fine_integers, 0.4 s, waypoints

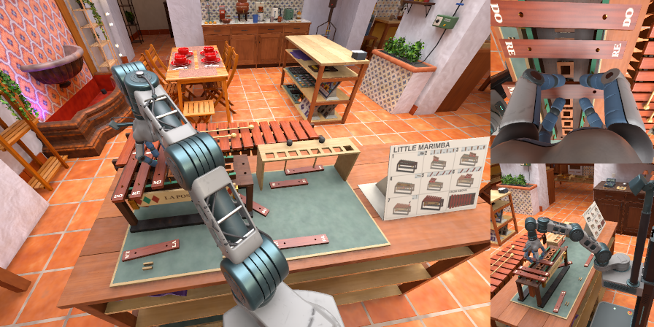R 572 360 272, 0 0 -100, 72 -70 0, 44, tips 0 -30 157, 31 0 156, 0 32 156, -33 0 157. Base. Head -8 43. Camera 22 152 723, 73 -10 -68, -14 -99 0
57179,35978,27236,28903,12240,-58,4371,0,-3037,15659,3082,0,15615,0,3234,15631,-3265,0,15664,0,0,0,-1382,7488

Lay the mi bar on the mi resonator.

57611,38090,26191,29063,12034,-35,2872,0,-1229,14943,482,-100,14413,-200,535,14428,-370,-100,14265,8,1,-3,-1389,7487
